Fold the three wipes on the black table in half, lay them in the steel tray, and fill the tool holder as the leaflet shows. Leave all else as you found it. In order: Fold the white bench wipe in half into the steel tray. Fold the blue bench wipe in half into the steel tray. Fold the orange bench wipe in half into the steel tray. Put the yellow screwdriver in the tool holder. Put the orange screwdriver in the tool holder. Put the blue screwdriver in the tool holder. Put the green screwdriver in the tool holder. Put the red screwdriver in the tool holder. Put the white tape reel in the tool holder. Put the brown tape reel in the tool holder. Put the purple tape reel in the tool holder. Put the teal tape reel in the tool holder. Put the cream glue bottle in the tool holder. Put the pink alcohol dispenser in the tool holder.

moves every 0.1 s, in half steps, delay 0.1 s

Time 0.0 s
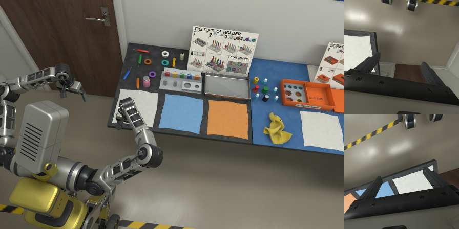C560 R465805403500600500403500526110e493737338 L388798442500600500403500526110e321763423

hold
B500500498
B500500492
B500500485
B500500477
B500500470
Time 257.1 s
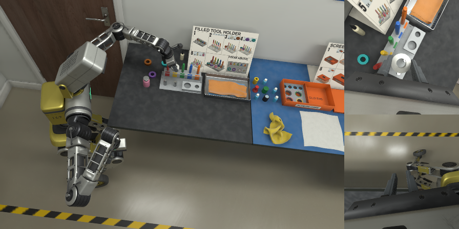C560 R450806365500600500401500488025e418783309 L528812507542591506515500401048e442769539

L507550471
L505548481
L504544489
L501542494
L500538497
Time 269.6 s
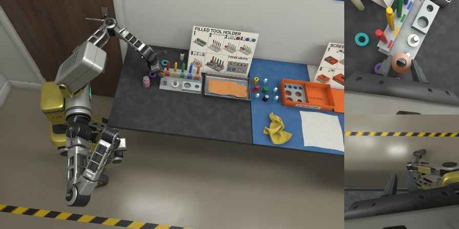C560 R450806365500600500401500488025e418783309 L508825507542591506514500401049e431774550

L524526488
L515524493
L507520497
L503512497
L502508499
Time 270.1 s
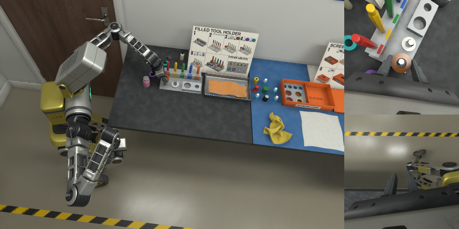C560 R450806365500600500401500488025e418783309 L513831505542591506514500401049e435776548

L500504500
hold
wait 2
L499502498
L500506497
L500508497
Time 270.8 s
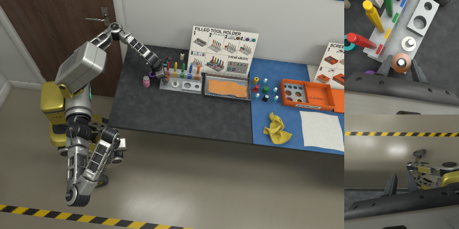C560 R450806365500600500401500488025e418783309 L513832504542591506514500401049e435777548

L500510500
L500510500
L500510500
L500510500
L500512500
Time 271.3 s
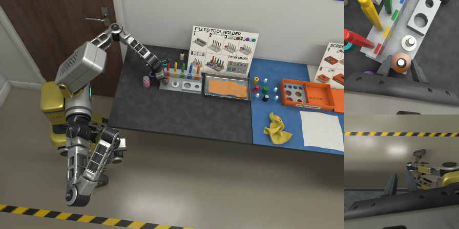C560 R450806365500600500401500488025e418783309 L513835504542591506514500401049e435778547

L500512500
L500510500
L500510500
L500510500
L500510500
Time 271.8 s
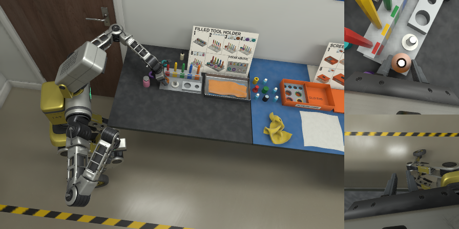C560 R450806365500600500401500488025e418783309 L513838504542591506514500401049e435780547

L500512500
L500512500
L500510500
L500510500
L500512500
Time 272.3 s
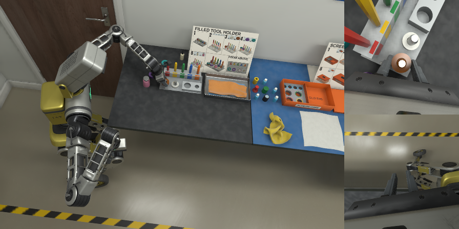C560 R450806365500600500401500488025e418783309 L513841504542591506514500401049e435781547

L500512500
L500510500
L500508500
L500508500
L500506500
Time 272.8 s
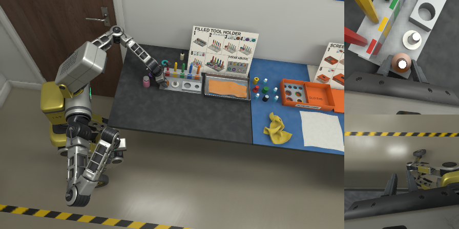C560 R450806365500600500401500488025e418783309 L513844504542591506514500401049e436782547

L500504500
hold
hold
L500502500500500500515
hold
hold
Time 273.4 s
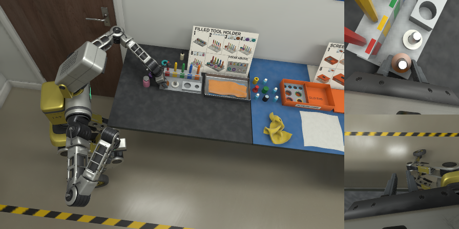C560 R450806365500600500401500488025e418783309 L513845504542591506514500401064e436783547

hold
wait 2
L500494500
L500486500
L500478500
L498472501
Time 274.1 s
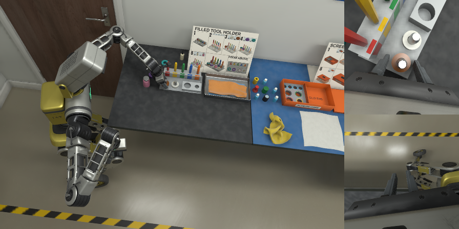C560 R450806365500600500401500488025e418783309 L513842504542591506514500401064e435782547

L497462503500502500500e494478505
Re500500500 L495452504500504500500e491472505
L489452506500510500500
L482458509498514501500
L477462516500520500500
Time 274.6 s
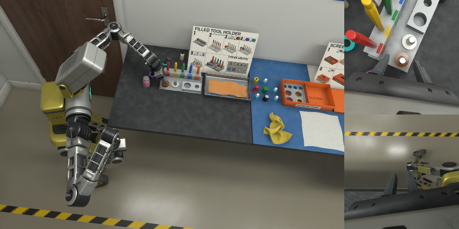C560 R450806365500600500401500488025e418783309 L510830506542591503507499400064e431776550

L469472519500526500500
L465476523500530500500
L463482524500532500500
L463490524500532500500
L464498526500532500500
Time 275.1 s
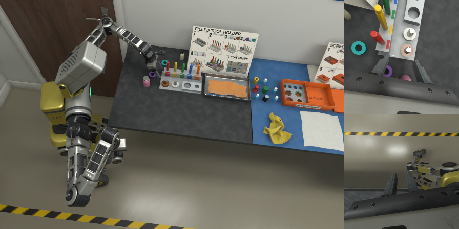C560 R450806365500600500401500488025e418783309 L501825512542590491479500402064e419776558

L469508528501532502500
L473518530501532502500
L475526530498530501500
L479530528498528501500
L482534522500522500500
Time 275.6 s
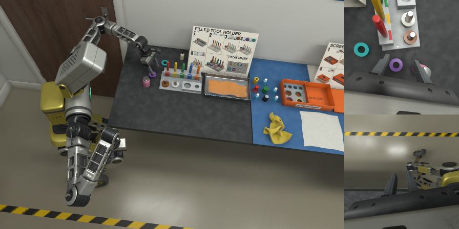C560 R450805365500600500401500488025e418783309 L493830520537591479452499412064e408780563

L487536516500518500500
L492536512500512500500
L495534507500506500500
L497530503
L498524501
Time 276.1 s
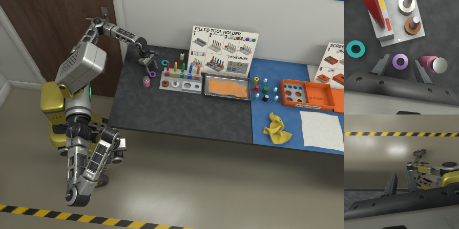C560 R450806365500600500401500488025e418783309 L491839522535591475443499418064e405783564

L500516500
L500508500
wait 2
L500500500
hold
L500502500
L501510502502502499500
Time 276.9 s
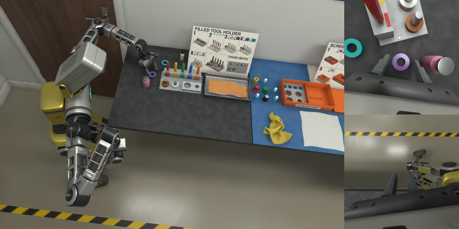C560 R450806365500600500401500488025e418783309 L491841522535591476443499418064e405784564

L501520502
L500522500e507498499
L500518500
L500512500
L500508500
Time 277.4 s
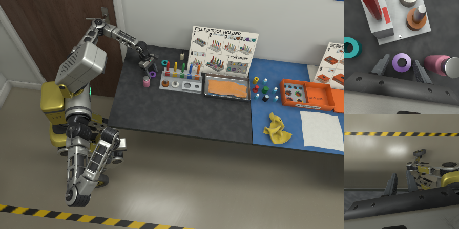C560 R450805365500600500401500488025e418783309 L491846523535591476443500418064e406784563

L500504500
hold
hold
L500500500501500502494
hold
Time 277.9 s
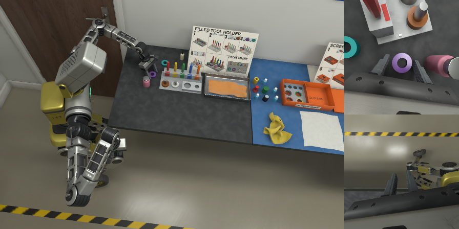C560 R450806365500600500401500488025e418783309 L491847523535591476443500418064e406784563

L500498500500500500500
hold
L500500500
L500500500500500500460
L500500500500500500460
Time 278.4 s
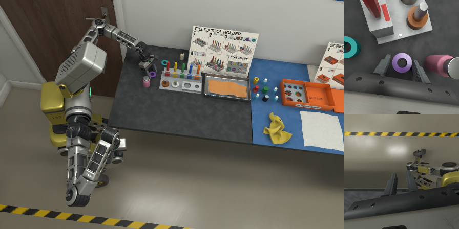C560 R450806365500600500401500488025e418783309 L491847522535591476443500418048e406784563

L500500500500500500490
L500500500500500500490
L500500500500500500490
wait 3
L500498500
L500492500
L500484500
L500478500
L502472499
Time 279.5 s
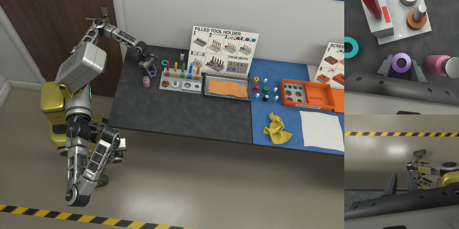C560 R450806365500600500401500488025e418783309 L491844523535591476443500418048e406784564

L502464496500498500500
L507458492500494500500
L511456488500490500500
L519454479500486500500
L529454472500480500500
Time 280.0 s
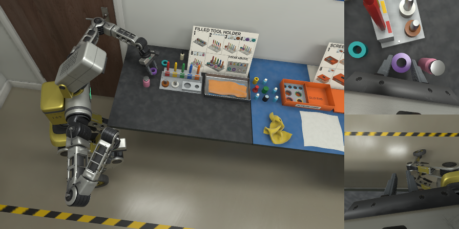C560 R450806365500600500401500488025e418783309 L493834520536591478448500415048e408781563

L535456467500474500500
L539462466500470500500
L545472466500468500500
L549480468500468500500
L550490470500468500500e558482464
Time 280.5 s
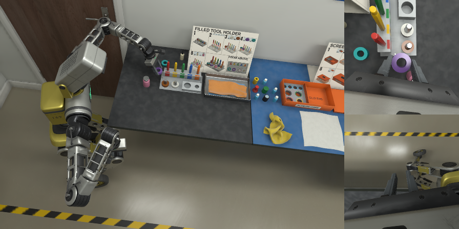C560 R450806365500600500401500488025e418783309 L503824511540591488472500404048e423776556

L551496474502468499500e554482462
L554500477502470499500e554490459
L555506479499474498500e553498457
L555516482499480498500e544498459
L553520486502486499500e541504459
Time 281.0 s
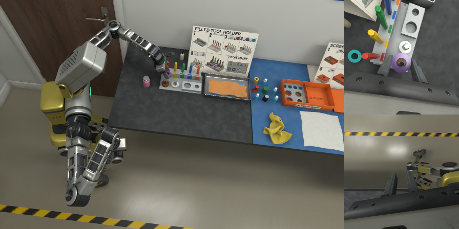C560 R450806365500600500401500488025e418783309 L518824505542591500499500400048e437773545

L545522489502492499500
L535526492500496500500
L523526497
L514522499
L507516499
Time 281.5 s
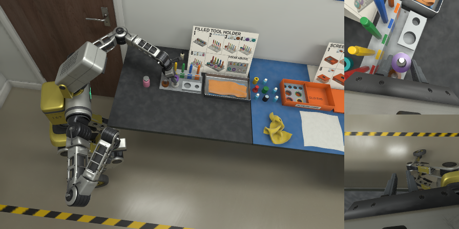C560 R450805365500600500401500488025e418783309 L528830503542591503505501400048e444777538

L502508499
L500502500
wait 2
L500500500
hold
L499502498
L497504497
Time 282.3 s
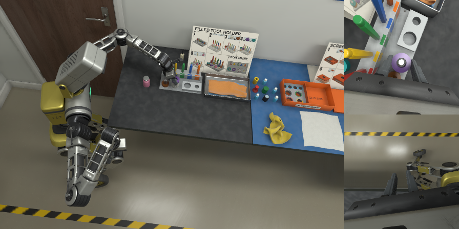C560 R450806365500600500401500488025e418783309 L529832502542591503505501400048e444777538

L499508498
L500508500
L500510500
L500510500
L500512500
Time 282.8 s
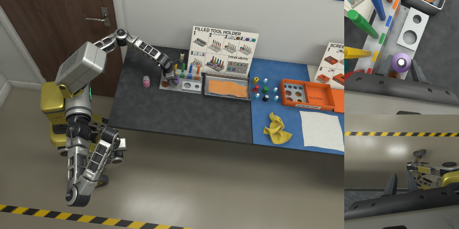C560 R450806365500600500401500488025e418783309 L529835502542591503505501400048e444778538

L502512499
L502510499
L500510500
L500510500
L500510500
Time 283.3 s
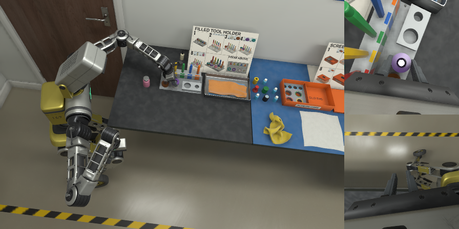C560 R450806365500600500401500488025e418783309 L529838502542591503505501400048e444780538

L500510500
L500512500
L500510500
L500506500
L500504500
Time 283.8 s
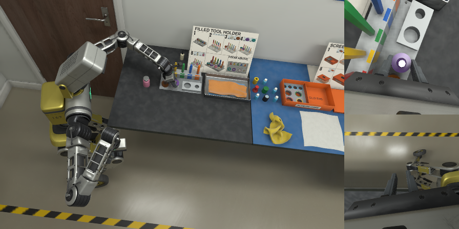C560 R450806365500600500401500488025e418783309 L529840502542591503505501400048e444781537

L500504500
L500504500
hold
hold
L500500500500500500516
hold
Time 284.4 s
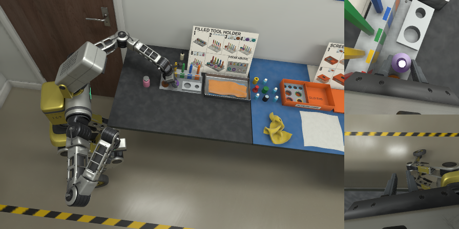C560 R450806365500600500401500488025e418783309 L529841502542591503505501400053e445781537

hold
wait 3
L500494500
L500488500
L500478500
L500466500
